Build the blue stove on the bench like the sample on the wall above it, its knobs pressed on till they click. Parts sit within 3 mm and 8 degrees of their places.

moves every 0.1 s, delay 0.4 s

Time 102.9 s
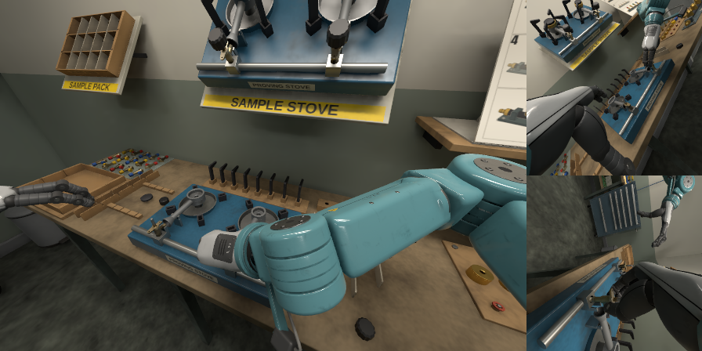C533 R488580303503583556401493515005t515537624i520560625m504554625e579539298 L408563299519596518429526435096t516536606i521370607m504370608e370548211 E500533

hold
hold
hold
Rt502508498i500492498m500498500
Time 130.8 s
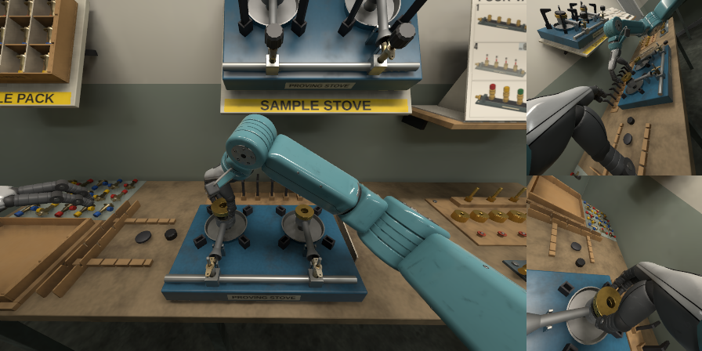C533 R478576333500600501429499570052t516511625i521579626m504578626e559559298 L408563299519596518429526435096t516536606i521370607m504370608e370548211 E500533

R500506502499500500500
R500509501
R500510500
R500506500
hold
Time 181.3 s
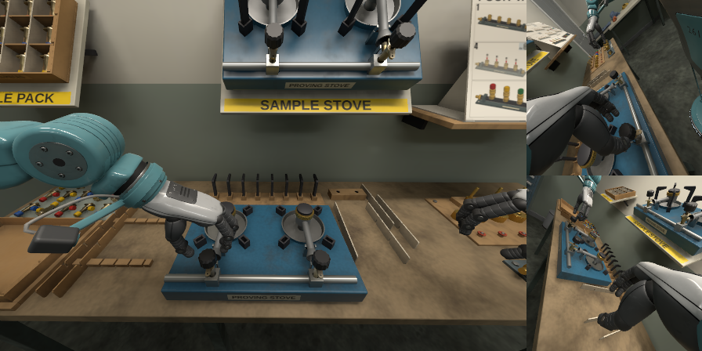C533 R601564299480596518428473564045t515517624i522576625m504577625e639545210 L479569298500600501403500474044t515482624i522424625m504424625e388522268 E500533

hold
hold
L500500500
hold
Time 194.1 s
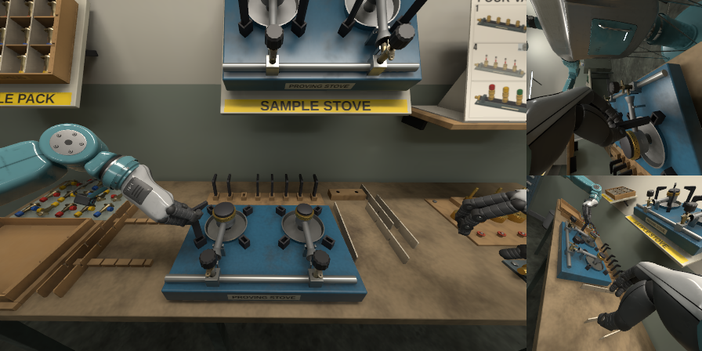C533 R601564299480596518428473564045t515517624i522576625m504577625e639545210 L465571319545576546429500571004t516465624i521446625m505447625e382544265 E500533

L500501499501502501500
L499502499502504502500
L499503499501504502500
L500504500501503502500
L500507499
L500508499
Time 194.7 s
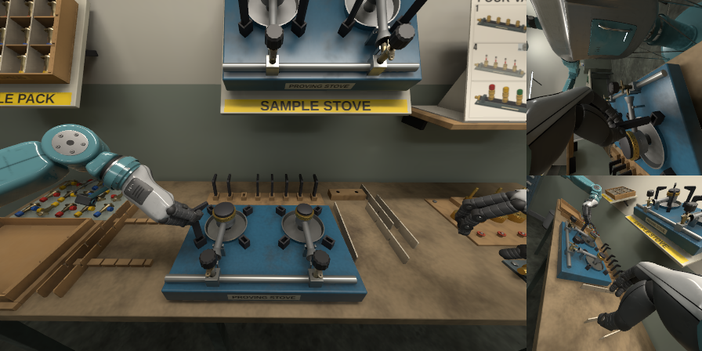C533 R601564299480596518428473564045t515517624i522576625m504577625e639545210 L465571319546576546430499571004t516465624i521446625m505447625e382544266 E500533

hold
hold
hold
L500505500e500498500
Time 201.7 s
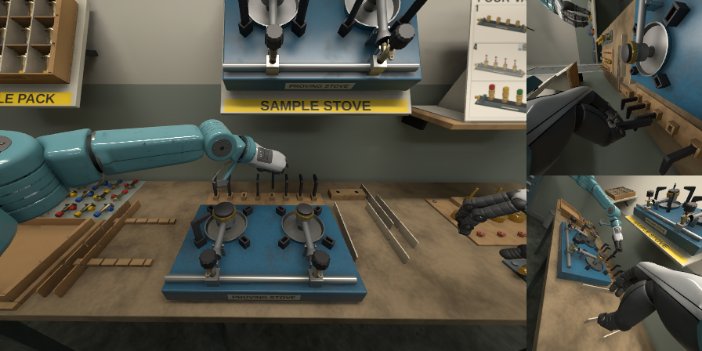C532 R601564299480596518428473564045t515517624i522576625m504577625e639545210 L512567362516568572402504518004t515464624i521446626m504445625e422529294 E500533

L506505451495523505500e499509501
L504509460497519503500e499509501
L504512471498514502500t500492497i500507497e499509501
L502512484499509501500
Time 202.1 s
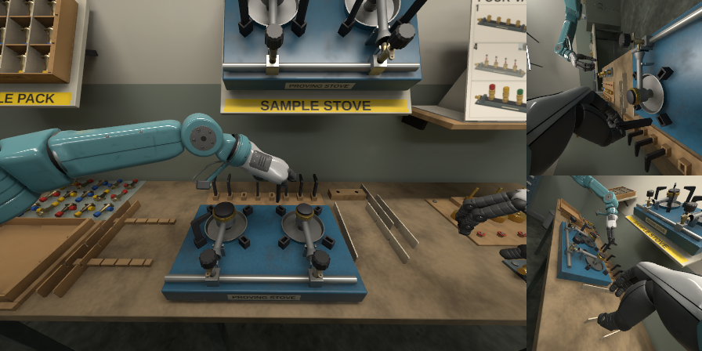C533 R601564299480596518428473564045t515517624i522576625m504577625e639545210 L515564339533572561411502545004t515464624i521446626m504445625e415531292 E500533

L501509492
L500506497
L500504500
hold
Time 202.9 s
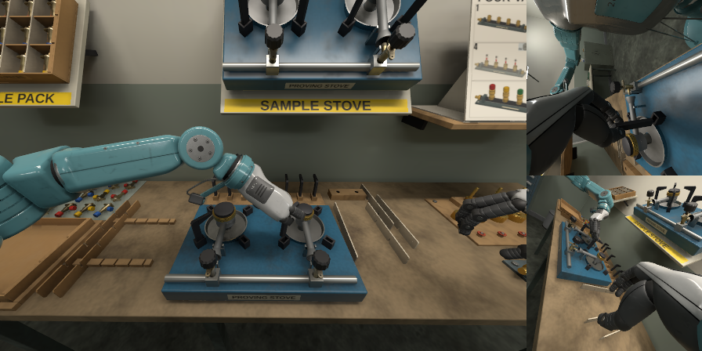C533 R601564299480596518428473564045t515517624i522576625m504577625e639545210 L517570319545577546429500570004t515465624i522447625m504445625e414537292 E500533

L499503499499500498500
L499503499499500498500
L499504499499500498500
L499504500499500498500
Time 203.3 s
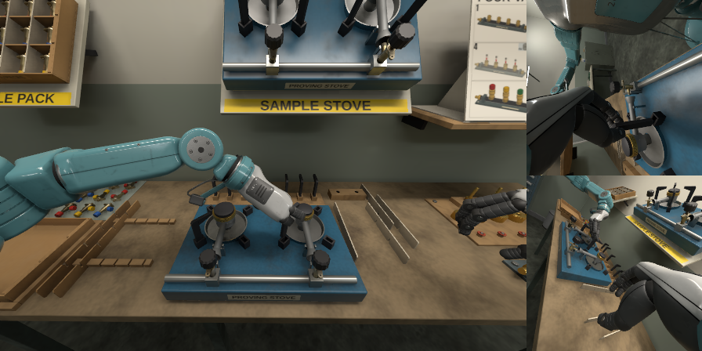C533 R601564299480596518428473564045t515517624i522576625m504577625e639545210 L518571319546577545429501570004t515465624i522447625m504445625e414537292 E500533

L500506500
L500507500
L500506500
hold
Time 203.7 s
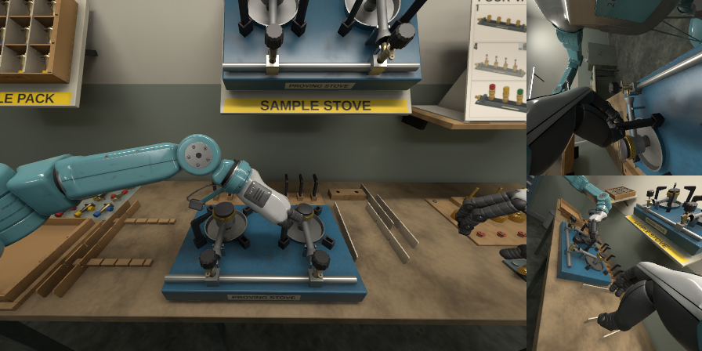C533 R601564299480596518428473564045t515517624i522576625m504577625e639545210 L517572319548576544429504570004t515465624i522447625m504445625e413540292 E500533

hold
hold
L499500500
L499496500t503492498i499505498m501504498
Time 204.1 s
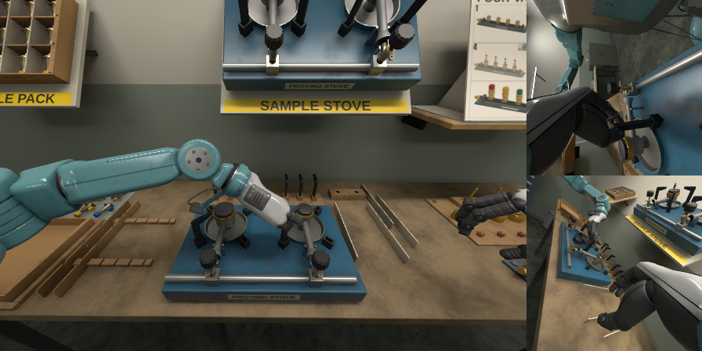C532 R601564299480596518428473564045t515517624i522576625m504577625e639545210 L517574319549575544429505570004t513465623i522447625m504445625e412542292 E500533

L500495501
L501495500
L500496500
hold
hold
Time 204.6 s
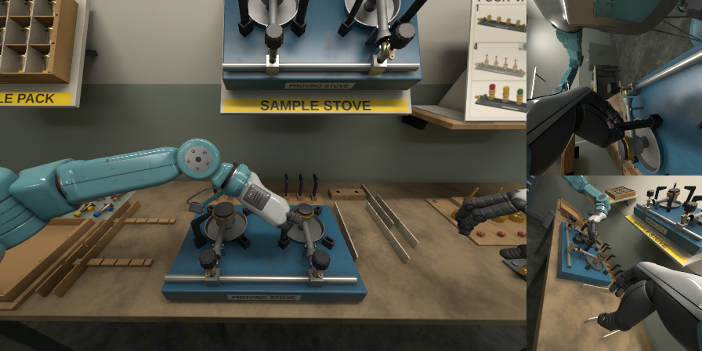C533 R601564299480596518428473564045t515517624i522576625m504577625e639545210 L517573319549576544429505570004t513465624i522447625m504445625e412541292 E500533

hold
hold
L500500500500501500500
L500501500500502500500
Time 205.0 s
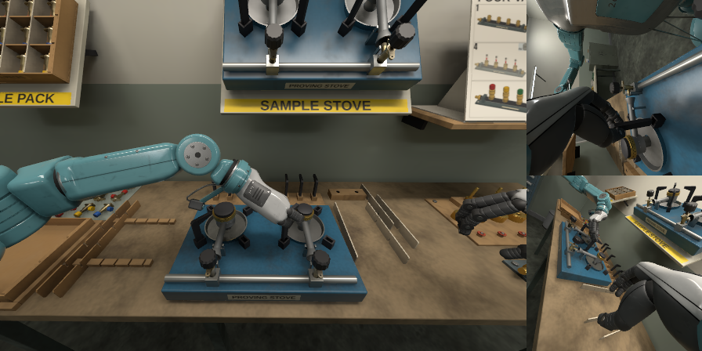C533 R601564299480596518428473564045t515517624i522576625m504577625e639545210 L517572319549576544429505570004t514465624i521447625m505445625e413541292 E500533

L500502499501502500500
L499503499501502500500
L499505500t503491498
L500507500
L500505500
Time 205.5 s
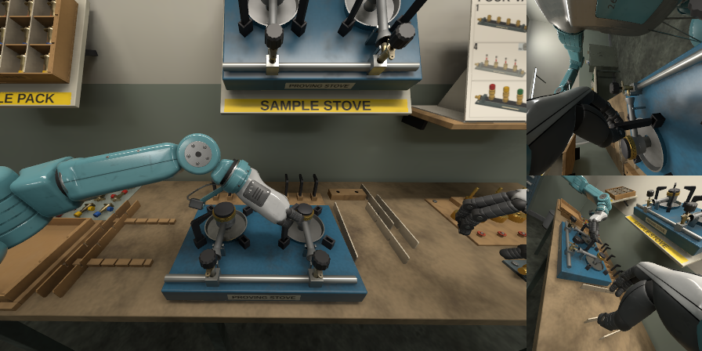C533 R601564299480596518428473564045t515517624i522576625m504577625e639545210 L517572319549576543430505572004t514465624i521447625m505445625e413541292 E500533

hold
hold
L500505500e500499500
L500509500e499502500
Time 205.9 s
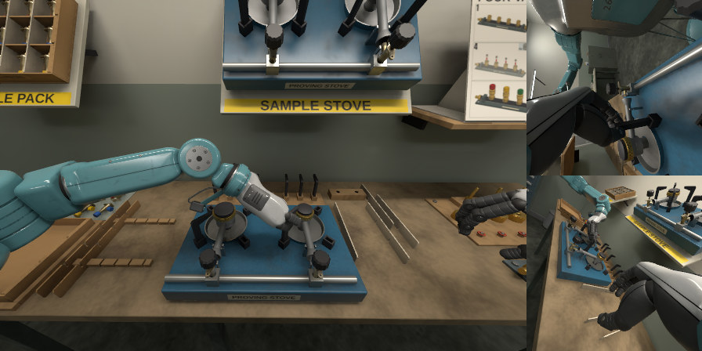C533 R601564299480596518428473564045t515517624i522576625m504577625e639545210 L517574319550575543431504573004t515465624i521446625m505446625e413543292 E500533

L500509500e499504500
L500507500e498504499
L500503500e501502500
L500501500
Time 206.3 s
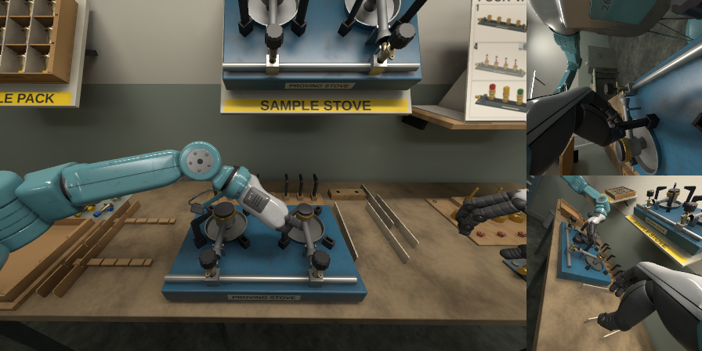C533 R601564299480596518428473564045t515517624i522576625m504577625e639545210 L517575319550575543431504573004t515465624i521446625m505446625e413543292 E500533

hold
hold
R495493504501500499500t500503500i500498500m500498500 L500499500t501494499i500504499m500502499
R488488509501498497500t500505500i500495500m500495500 L500497500t500498500i500502500m500501500
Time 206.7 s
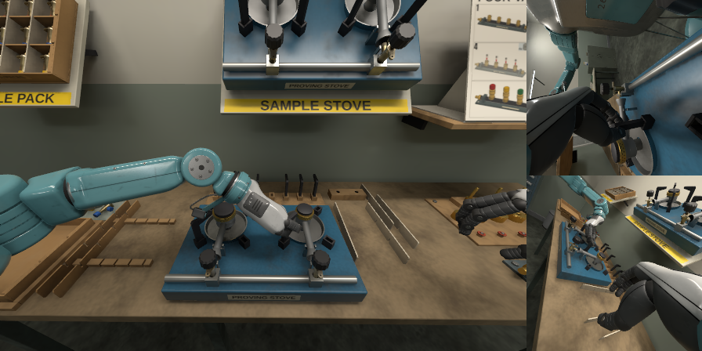C533 R601564299480596518428473564045t515517624i522576625m504577625e639545210 L517578319550575543431504573004t515465624i521446625m505446625e413544292 E500533

R476491519503496495500t500505500 L500494500t500501500i500499500m500499500
R464496528504494494500t500505500i500496500m500496500 L500491500m500499500
R458502533505493493500t500504500i500496500m500496500 L500487500t500502499i500498499m500498499
R457507533506493493500t500504500i500496500m500496500 L499484500t500502500i500497500m500497500
R457510532507493493500i499498500m500499500 L496485499499499500500t500505500i500493500m500493500
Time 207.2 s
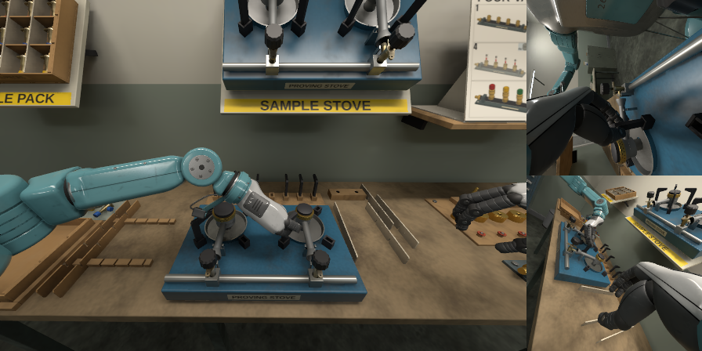C533 R598561301482597519427474563041t515519624i522574625m504575625e640544213 L517578319550575543431504573005t515465625i522446626m505445625e413544292 E500533

R457513532507493493500t500501500m500499500 L491487498498496501500t500505500i500491500m500492500e493488496
R457515531507493494500t500503499i500498500m500499500 L476488495495490502500t500503500e477483487
R457516530508493494500t500508498i500495499m500497499 L460490492493485503500e465483478
R457517529509493494500t500502500i500499500m499500500 L451492490491482503500e459485471
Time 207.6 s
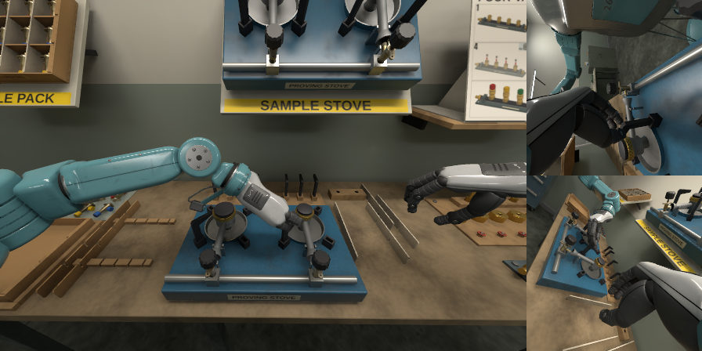C533 R582562314490597524418478554030t515524624i522569625m504569625e640542232 L517573319550575543431504573009t515467624i521444625m505443625e413542292 E500533

R457518528509493494500t500498501i500502501m500500501e479502542 L449494490490480503500
R458518528509493494500i500503501e476500540 L449496491490480503500
R457516529510493494500 L449497491490480502500
R457513530510492494500 L449497491489480500500
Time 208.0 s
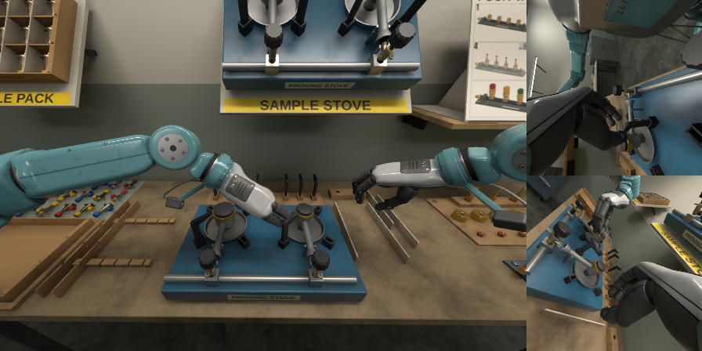C533 R563568328496594533411482542024t515528624i521566625m504568625e635542253 L507568317542579544422507562022t515472624i521435625m505435625e404536286 E500533

R457511531509492495500 L449497491489480500500
R458507532508493495500 L448497491489480499500
R458503533508493495500 L448497491489480498500
R458501534508492496500 L448497492490481498500
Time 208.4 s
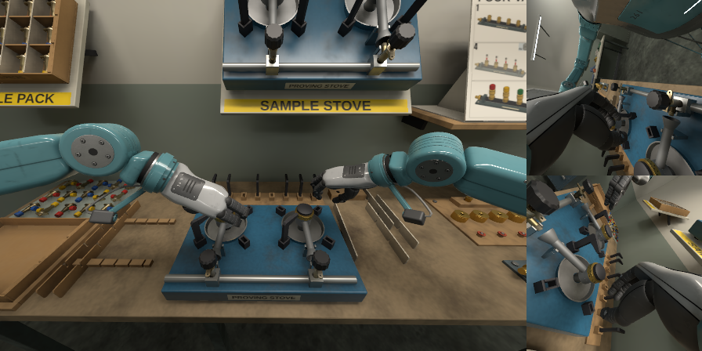C533 R544575341500589545406485530026t515527624i521568626m504568626e624543271 L484566313526587542407511534022t515472624i521435625m505435625e387532270 E500533

R459500535508492496500e457498525 L448498492490481497500
R460500535507492496500e454497523 L447498492490480496500
R461500534506493496500 L446499491491480495500
R467502529505494496500 L447500491491480495500
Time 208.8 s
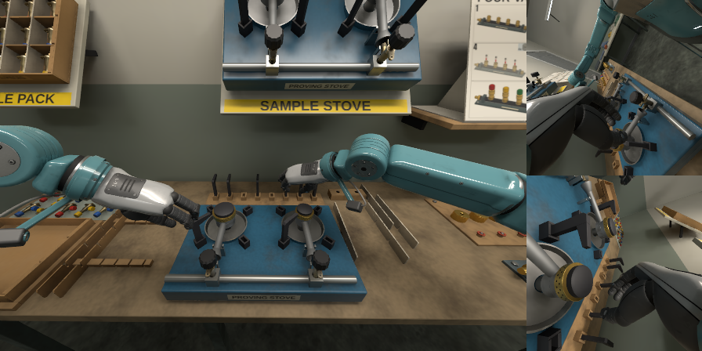C533 R527578353501584554402489519027t515526625i521568626m504568626e608544286 L463565309517592535401516506022t515472624i521435625m505435625e375536251 E500533

R475503523503496497500 L447500491492480494500
R486505515501498498500 L448500491493480493500e500514463
R493506508500499498500 L450500492493481493500e501513469
R497505504 L461500494495486495500e502509479
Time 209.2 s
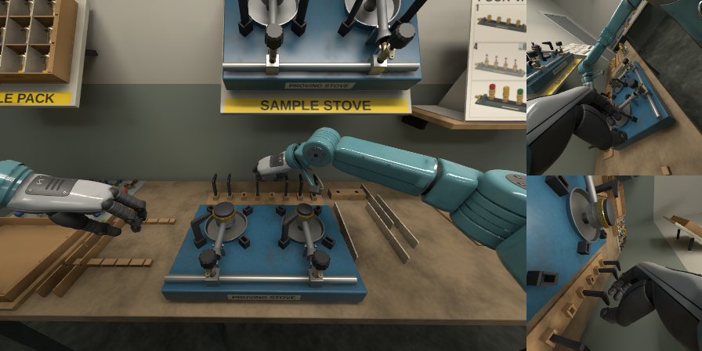C533 R509578368499578563400494506027t515526625i521568626m504568626e588544296 L440564304514596526405520475022t515472624i521435625m505435625e369542231 E500533

R499502501500500499500 L475500496497491497500e501504487
L488501498498495498500e501503494
R501501501 L496500500
hold
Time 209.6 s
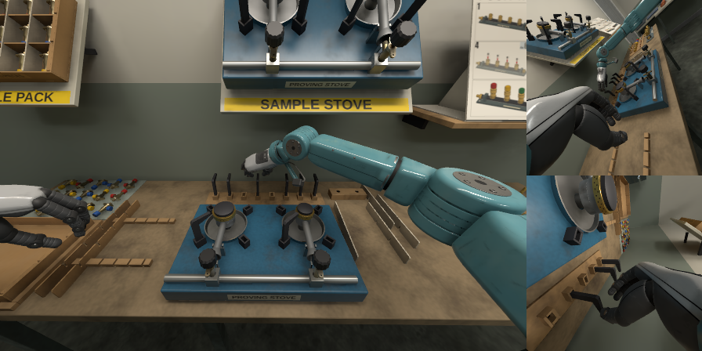C533 R499579376499576565400499500027t515526625i521568626m504568626e576545299 L415564299518597518422525442022t515472624i521435625m505435625e369547214 E500533

hold
hold
hold
R500503500t500504500i500496500m500496500
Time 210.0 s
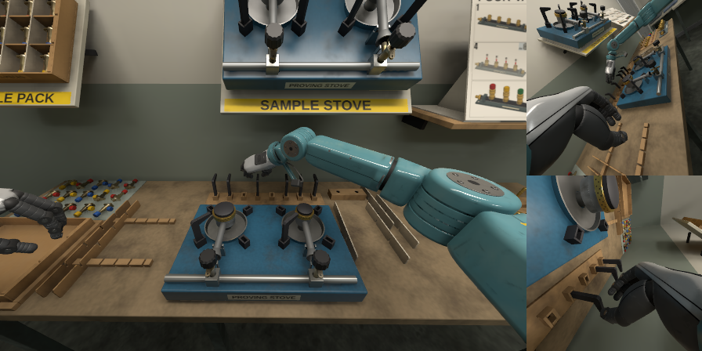C533 R499580377500576565400500500027t515526625i521568626m504568626e575545299 L408564298520596517429526435022t515472624i521435625m505435625e370549211 E500533

R500506500t500506500i500494500m500494500
R500510500499499500500i500494500m500494500
R500512501t500505500i500493500m500494500
R499513500t500505500i500493500m500494500
R499512500t500505500i500493500m500494500
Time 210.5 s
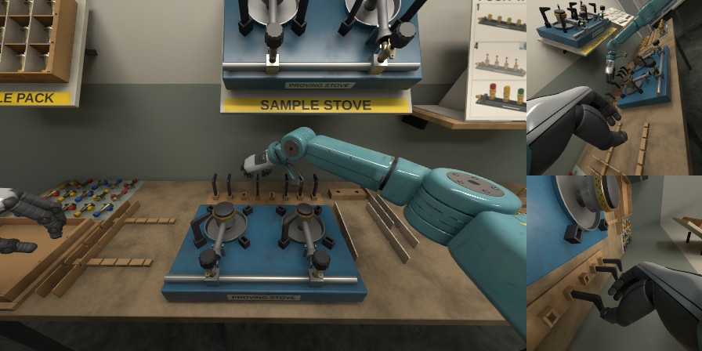C533 R499581377500576565400500500025t515527625i521567626m504567626e575545299 L408564298520597517429526435022t515472624i521435625m505435625e370549211 E500533

R500509500t500505500i500493500m500494500
R500505500t500501499m500494499
Rt500504499i500496498m500498499
Rt501509497i500495497m500499498
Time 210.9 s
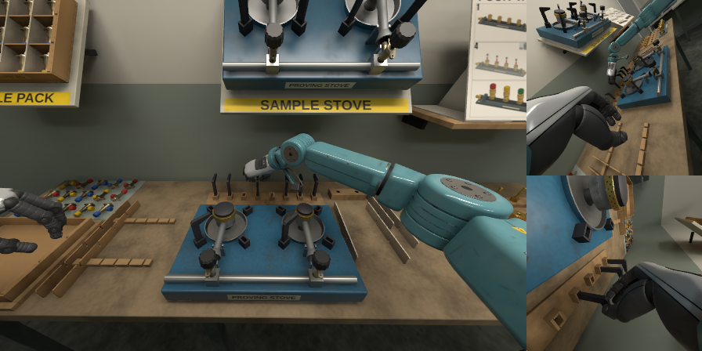C533 R499585377499577564400500499012t515533625i521560626m504560626e574548299 L408564298520597517429526435022t515472624i521435625m505435625e370549211 E500533

Rt502513496i500494497m500499498
Rt502511497
Rm500497499
Rt501509497
